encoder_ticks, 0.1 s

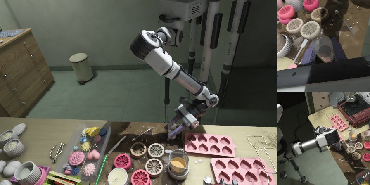R joints -23 109 -129 121 64 -103 -19, 562 312 48, 84 -22 -50, -26 -96 -1, 37. Torso joints 551. Camera 930 678 682, -42 -67 -61, -79 60 -11
1784,3287,575,3428,2774,873,1834,37,551

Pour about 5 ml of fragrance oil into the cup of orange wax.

1784,3287,575,3428,2774,873,1834,31,551
